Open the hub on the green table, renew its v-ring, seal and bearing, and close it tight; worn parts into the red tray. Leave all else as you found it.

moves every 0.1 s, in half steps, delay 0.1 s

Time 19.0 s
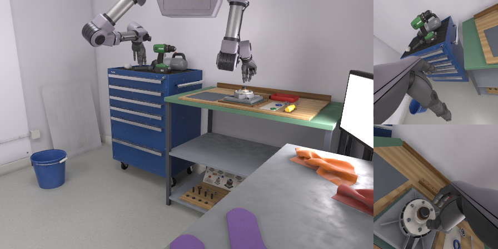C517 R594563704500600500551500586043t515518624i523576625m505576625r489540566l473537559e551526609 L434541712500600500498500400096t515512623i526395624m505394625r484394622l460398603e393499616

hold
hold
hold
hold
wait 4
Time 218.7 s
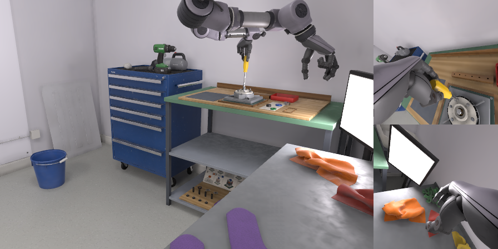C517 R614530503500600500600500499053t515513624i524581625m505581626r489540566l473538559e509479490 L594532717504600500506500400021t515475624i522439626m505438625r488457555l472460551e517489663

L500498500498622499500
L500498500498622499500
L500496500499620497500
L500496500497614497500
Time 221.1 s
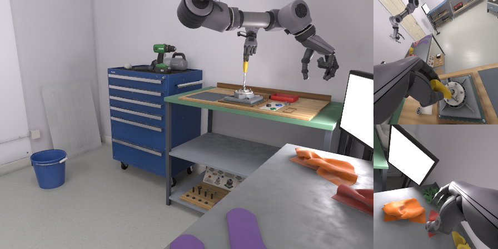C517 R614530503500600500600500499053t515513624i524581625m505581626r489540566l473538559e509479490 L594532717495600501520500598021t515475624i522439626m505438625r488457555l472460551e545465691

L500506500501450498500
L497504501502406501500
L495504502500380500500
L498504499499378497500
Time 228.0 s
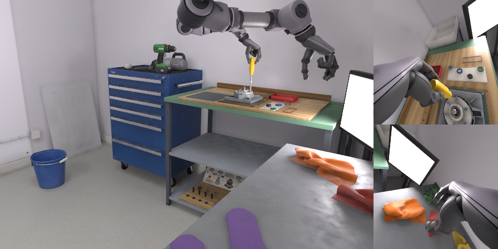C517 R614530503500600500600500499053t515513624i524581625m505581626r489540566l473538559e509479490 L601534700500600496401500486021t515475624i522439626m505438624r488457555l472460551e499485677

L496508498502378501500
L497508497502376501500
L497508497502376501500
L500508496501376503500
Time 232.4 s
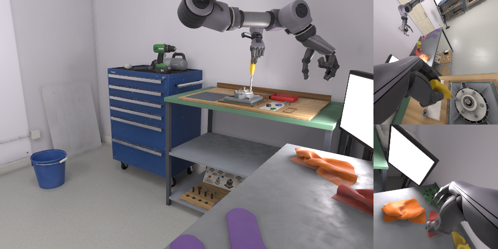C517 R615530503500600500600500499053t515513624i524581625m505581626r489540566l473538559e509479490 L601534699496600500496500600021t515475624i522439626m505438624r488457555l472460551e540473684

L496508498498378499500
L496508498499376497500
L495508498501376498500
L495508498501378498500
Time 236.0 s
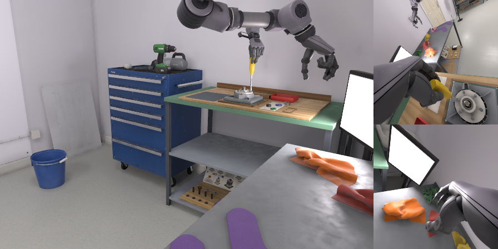C517 R614530503500600500600500499053t515513624i524581625m505581626r489540566l473538559e509480490 L601534700497600500498500600021t515475624i522439626m505438625r488457555l472460551e533475687

L499496497498528504500
L497498501
hold
hold
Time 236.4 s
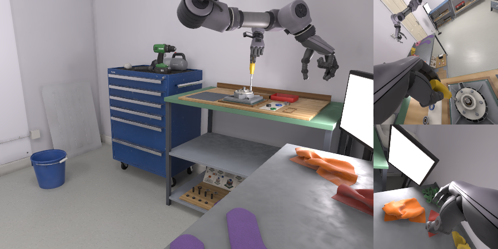C517 R614530503500600500600500499053t515513624i524581625m505581626r489540566l473538559e509480490 L601533699496600500520501598021t515475624i522439626m505438625r488457555l472460551e544472683

hold
L500502500
L500504500
L500508500
L500508500500492500500
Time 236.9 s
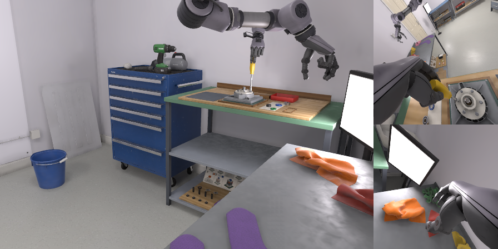C517 R614530503500600500600500499053t515513624i524581625m505581626r489540566l473538559e509479490 L601533699495600500520501598021t515475624i522439626m505438625r488457555l472460551e545472683

L499508502500450500500
L496508500500406500500
L491506500500384500500
L495506498500378500500
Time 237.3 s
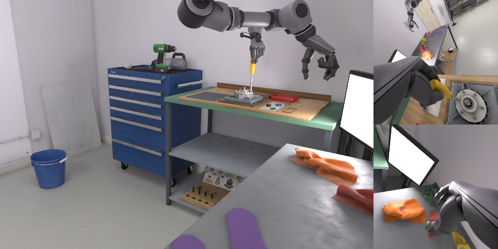C517 R614530503500600500600500499053t515513624i524581625m505581626r489540566l473538559e509479490 L601534700496600499486500599021t514475624i522439626m505438624r488457555l472460551e534474687

L496508498498376499500
L497508497499376497500
L495508496501378498500
L495506496501378498500
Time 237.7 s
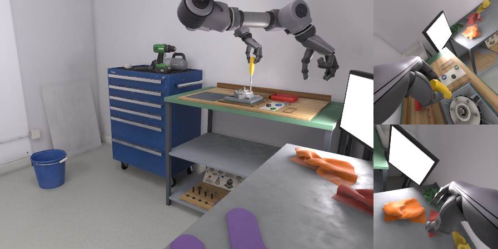C517 R614530503500600500600500499053t515513624i524581625m505581626r489540566l473538559e509479490 L601534700498600496414500550021t514475624i522439626m505438625r488457555l472460551e507478690

L495506496501376498500
L497506497501378498500
L499506497503378499500
L499506497502376501500
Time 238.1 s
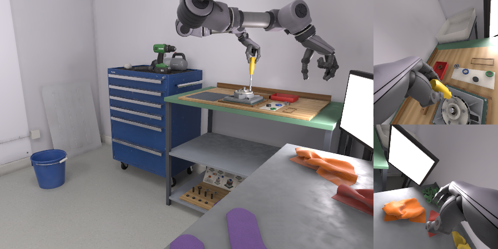C517 R614530503500600500600500499053t515513624i524581625m505581626r489540566l473538559e509480490 L601534700502600495406500466021t514475624i522439626m505438625r488457555l472460551e499487671

L499506497502378501500
L498506499502376501500
L499506497502376501500
L499506497501376503500
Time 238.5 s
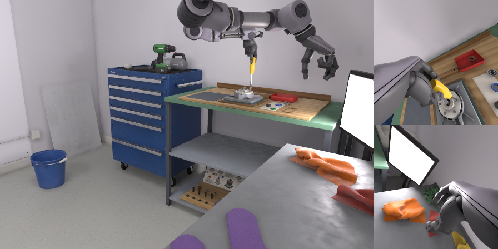C517 R614530503500600500600500499053t515513624i524581625m505581626r489540566l473538559e509480490 L601534700505600498468500405021t514475624i522439626m505438625r488457555l472460551e513492651

L499506497501376503500
L499506497501384503500
L497506497501426503500
L496506498500472504500
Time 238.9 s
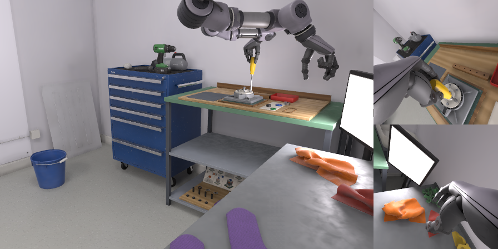C517 R614530503500600500600500499053t515513624i524581625m505581626r489540566l473538559e509480490 L601534700505600503553500415021t514475624i522439626m505438624r488457555l472460551e536487649

hold
hold
L496500498
L496494498500508500500
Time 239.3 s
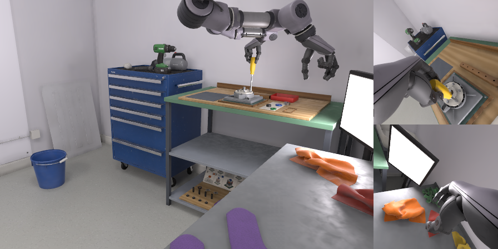C517 R614530503500600500600500499053t515513624i524581625m505581626r489540566l473538559e509479490 L601534700503600504563501422021t514475624i522439626m505438625r488457555l472460551e539485650

L500496500500550500500
L502498501500594500500
L498500499500618500500
L499498502501620498500
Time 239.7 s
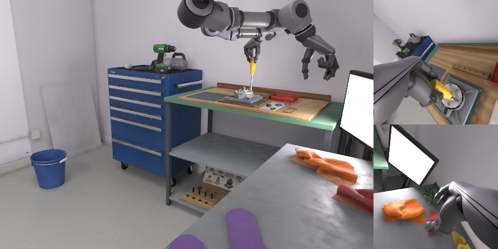C517 R614530503500600500600500499053t515513624i524581625m505581626r489540566l473538559e509479490 L601533700503600502532501405021t514475624i522439626m505438625r488457555l472460551e530489648

L499498502501624498500
L500498500501622498500
L500496500499622497500
L502496501499622497500
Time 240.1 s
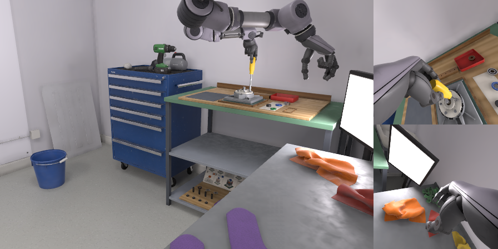C517 R614530503500600500600500499053t515513624i524581625m505581626r489540566l473538559e509479490 L601533700503600499447500415021t514475624i522439626m505438625r488457555l472460551e509492654

L500496500499622497500
L501496498498622499500
L502496501498622499500
L502496501496622498500
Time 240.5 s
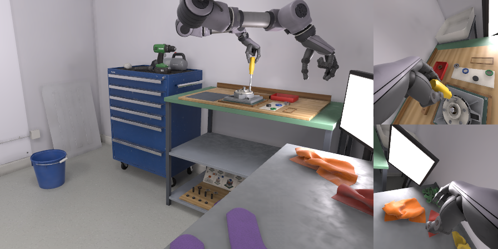C517 R614530503500600500600500499053t515513624i524581625m505581626r489540566l473538559e509479490 L601533699500600497401500488021t514475624i522439626m505438625r488457555l472460551e499485677

L502496501496624498500
L502496501496624500500t507462484m500521488
L502496501496624500500
L503496499497622501500
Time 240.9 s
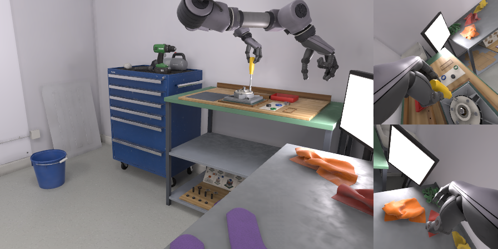C517 R614530503500600500600500499053t515513624i524581625m505581626r489540566l473538559e509480490 L601533700497600498429500570021t515475624i522439626m505438625r488457555l472460551e512477691

L503496499497622501500
L503496499497614501500
L501494498499574502500
hold
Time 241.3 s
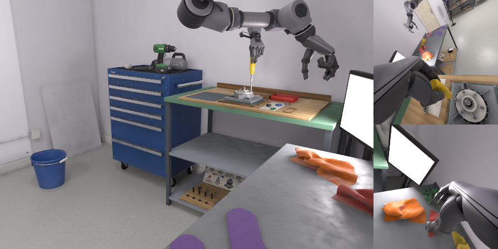C517 R614530503500600500600500499053t515513624i524581625m505581626r489540566l473538559e509480490 L601533700497600499507501600021t516475624i522439626m505439624r488457555l472460551e540473685

L498498499500506504500
Lt503462484
hold
L498500499
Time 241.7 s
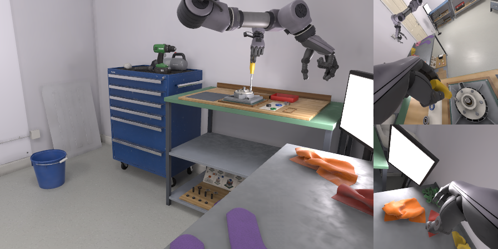C517 R614530503500600500600500499053t515513624i524581625m505581626r489540566l473538559e509480490 L601533699495600500520501598021t516475624i522439626m505439624r488457555l472460551e545471683

hold
L500502500501500498500
L498504499
L498506499
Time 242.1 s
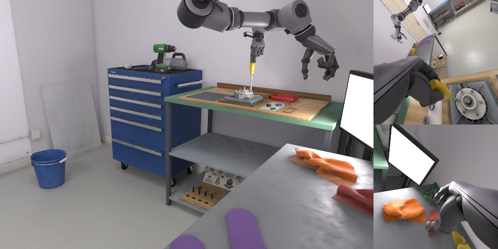C517 R614530503500600500600500499053t515513624i524581625m505581626r489540566l473538559e509479490 L601533699496600500520501598021t515475624i522439626m505439625r488457555l472460551e545472683

L498508499500490500500
L500508500500450500500
L497508501502406501500
L494508499500382500500
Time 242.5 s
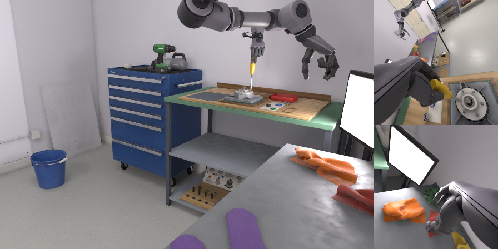C517 R615530503500600500600500499053t515513624i524581625m505581626r489540566l473538559e509479490 L602533699496600500506501600021t515475624i522439626m505439624r488457555l472460551e540473685

L495506498499378497500
L495508498499378497500
L496508498498376499500
L496508498498376499500
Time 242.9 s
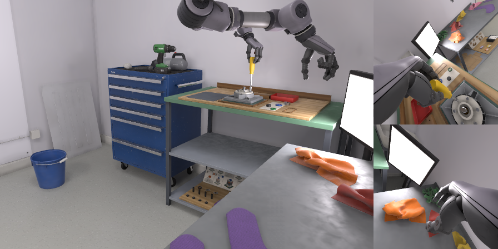C517 R614530503500600500600500499053t515513624i524581625m505581626r489540566l473538559e509479490 L601533699497600498428500569021t515475624i522439625m505439624r488457555l472460551e512478691

L497506497501378498500
L497506497501376498500
L499506497501376498500
L498506499503378499500
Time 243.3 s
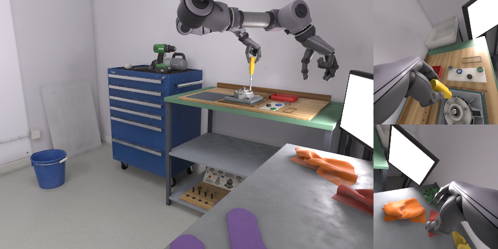C517 R614530503500600500600500499053t515513624i524581625m505581626r489540566l473538559e509479490 L601533699501600495401500486021t515475624i522439626m505438624r488457555l472460551e499485677

L498506499502376501500
L499506497502376501500
L501506498504378502500
L499506497503378503500
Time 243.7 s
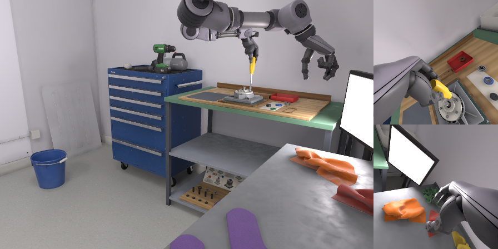C517 R614530503500600500600500499053t515513624i524581625m505581626r489540566l473538559e509480490 L601533700504600497448500414021t514475624i522439626m505438624r488457555l472460551e508492655

L499506497501376503500
L498506499501378503500
L499504497501386503500
L497500497501426503500
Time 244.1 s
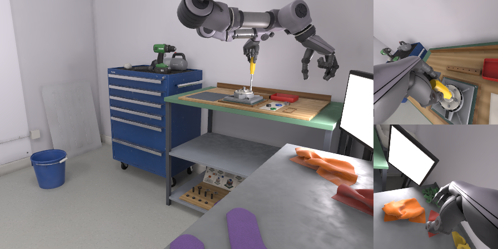C517 R614530503500600500600500499053t515513624i524581625m505581626r489540566l473538559e509480490 L601533700505600502534500406021t514475624i522439626m505438624r488457555l472460551e530488648

L496494498501480503500
L498494499499544502500
L502496501499594502500
L498500499500616500500
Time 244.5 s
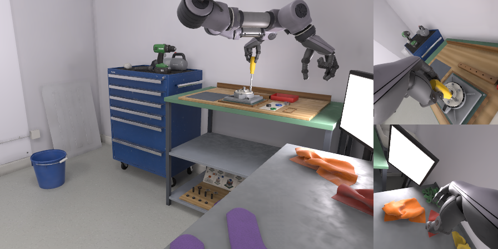C517 R614530503500600500600500499053t515513624i524581625m505581626r489540566l473538559e509480490 L601532700504600502550500414021t514475624i522439626m505438625r488457555l472460551e535487649

L500500500500620500500
L500498500501624498500
L500498500501622498500
L500498500499624497500
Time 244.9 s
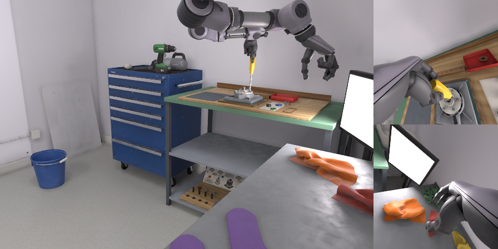C517 R614530503500600500600500499053t515513624i524581625m505581626r489540566l473538559e509479490 L601533700503600499468500405021t514475624i522439626m505438625r488457555l472460551e514492651

L502496501499622497500
L502496501499620497500
L500496500497620497500
L500496500496624498500
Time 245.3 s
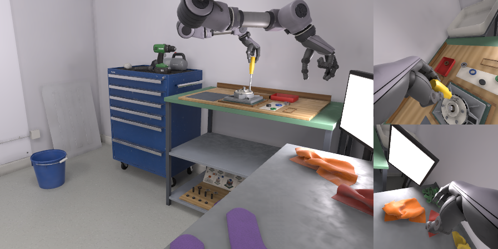C517 R614530503500600500600500499053t515513624i524581625m505581626r489540566l473538559e509479490 L601533699501600497406500466021t514475624i522439626m505439624r488457555l472460551e500488670

L502496501498622499500
L502496501496622498500
L502496501496622500500
L502496501497624501500
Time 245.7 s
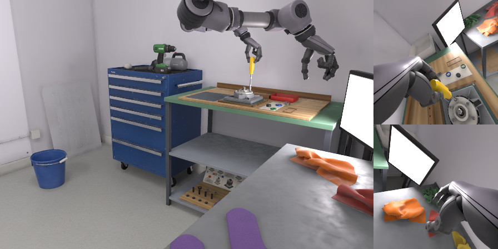C517 R614530503500600500600500499053t515513624i524581625m505581626r489540566l473538559e509479490 L601533699498600498414499552021t514475624i522439626m505439624r488457555l472460551e506478690

L503496499497626501500
L501496498497626501500
L501494498497616501500
L502494496497574503500
